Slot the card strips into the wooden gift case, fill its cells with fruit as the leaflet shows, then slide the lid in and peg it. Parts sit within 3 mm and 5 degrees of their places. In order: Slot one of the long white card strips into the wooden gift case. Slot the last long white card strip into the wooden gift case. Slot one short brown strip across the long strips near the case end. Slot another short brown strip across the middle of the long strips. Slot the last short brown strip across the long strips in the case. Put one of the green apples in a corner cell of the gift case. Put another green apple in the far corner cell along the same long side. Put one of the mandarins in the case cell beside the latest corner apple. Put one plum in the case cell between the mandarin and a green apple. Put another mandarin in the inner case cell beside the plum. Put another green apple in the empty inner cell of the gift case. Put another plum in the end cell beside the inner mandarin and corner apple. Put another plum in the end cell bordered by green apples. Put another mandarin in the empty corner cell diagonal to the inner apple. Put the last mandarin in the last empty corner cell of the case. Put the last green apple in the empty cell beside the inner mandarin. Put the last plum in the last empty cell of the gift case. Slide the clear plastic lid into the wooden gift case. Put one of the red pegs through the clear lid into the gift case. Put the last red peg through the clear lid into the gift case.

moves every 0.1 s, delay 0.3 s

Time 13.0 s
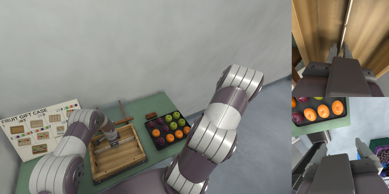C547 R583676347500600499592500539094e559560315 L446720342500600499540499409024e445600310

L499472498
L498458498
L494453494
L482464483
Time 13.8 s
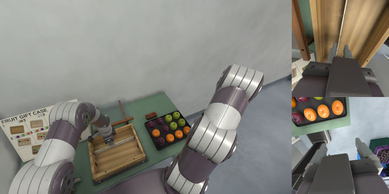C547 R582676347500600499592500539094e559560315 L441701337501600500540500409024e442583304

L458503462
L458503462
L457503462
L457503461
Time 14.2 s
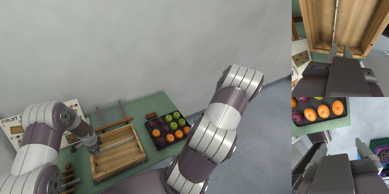C547 R583676347500600499592500539094e559560315 L424701323501600500540499409024e431578299

L458503462
L458503462
L457502462
L457502462
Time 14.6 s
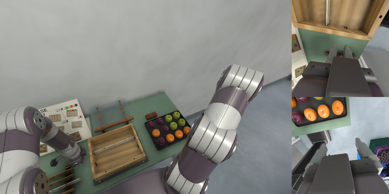C547 R583676347500600499592500539094e559560315 L407702308501600500541499409024e416577293

L457503462
L458503462
L459503463
L466502468
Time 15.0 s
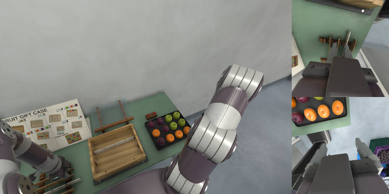C547 R583676347500600499592500539094e559560315 L390703293501600500541499409024e402577283

L475501476
L486500486
hold
hold
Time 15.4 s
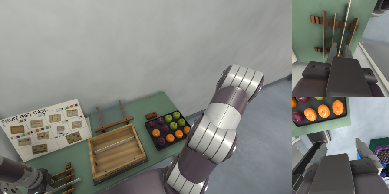C547 R583675347500600499592500539094e560560315 L376704280501600500541500409024e390579272

hold
L500510500
L501521500
L501529500
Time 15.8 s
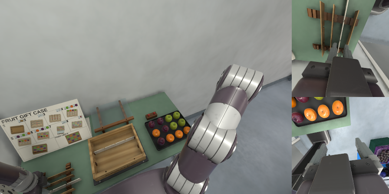C547 R583676347500600499592500539094e559560315 L373704278501600500541499409024e388579269

L501530500
L501526500
L501520500
L500511499
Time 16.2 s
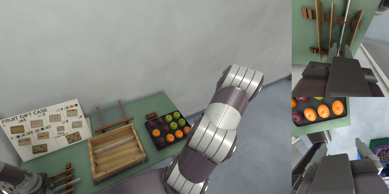C547 R583675347500600499592500539094e560560315 L374714278501600499541499409024e386586271

hold
L500499499
L500499499501500500476
hold
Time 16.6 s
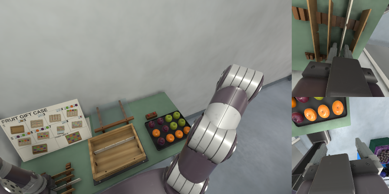C547 R583675347500600499592500539094e560560315 L374721278501600499541499409024e383594273

L500499499
L500499499500500500500
hold
hold
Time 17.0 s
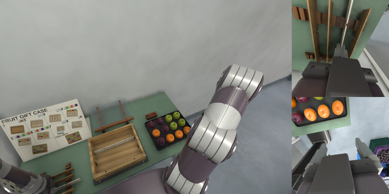C547 R583675347500600499592500539094e559560315 L374721278501600500541500409002e383594272

hold
L501487500
L501473500
L502459499
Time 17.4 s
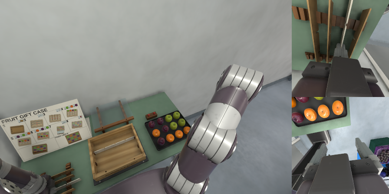C547 R583675347500600499592500539094e559560315 L374721278501600500541499409002e383594272

L505453501
L517459509500499500500
L530470518500497499500
L540485524500496499500
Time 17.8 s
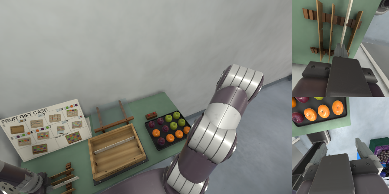C547 R583675347500600499592500539094e560560315 L374709279500600500541500409002e386585271

L545494527500496499500
L547499528500497499500
L547500528500496499500
L547500528500496499500
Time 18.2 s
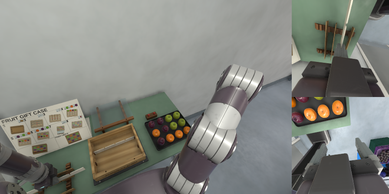C547 R583675347500600500592500539094e559560315 L386698286500600500544500410002e397573274

L547500528501496499500
L547500527501496499500
L547499527501496499500
L547499527500496499500
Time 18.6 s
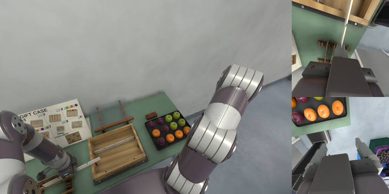C547 R583676347500600499592500539094e559560315 L405698298500600499549499413002e411572285

L547499528500496499500
L547499528501496499500
L545500526501496499500
L537500521500497499500
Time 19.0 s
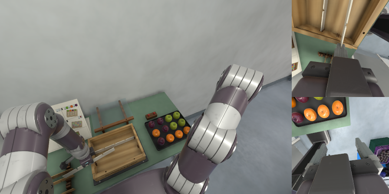C547 R583676347500600499592500539094e559560315 L424698309500600499554499416002e426572293

L527499515500498499500
L514499507
L505500502
hold
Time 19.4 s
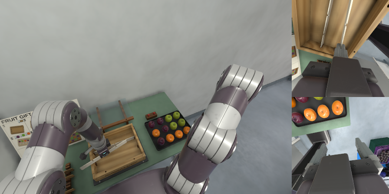C547 R583676347500600499592500539094e559560315 L440698319499600499558499419002e440574297

hold
L513500504
L525501509
L526503511
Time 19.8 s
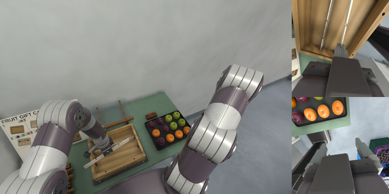C547 R583676347500600499592500539094e559560315 L443699321500600499559499419002e443575298

L519505507
L510509503
L503512500501501499500
L500514499501506499500
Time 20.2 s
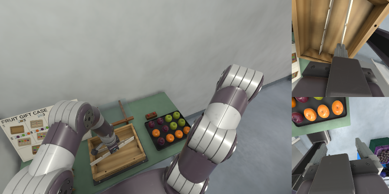C547 R583676347500600499592500539094e559560315 L451700325500600499559499419002e448576299

L499514499500512500500
L500513500500515500500
L500512499500513500500
L500510499501508500500
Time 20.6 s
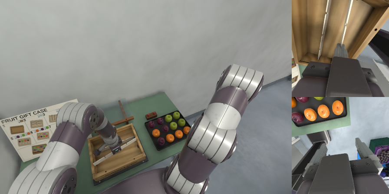C547 R583675347500600499592500539094e559560315 L453705325500600499554499416002e450581302

L499509498
L499508499
L500508499
L500505499
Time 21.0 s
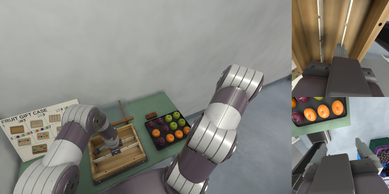C547 R583676347500600499592500539094e559560315 L453710325500600499540499408002e450586304

hold
hold
hold
hold
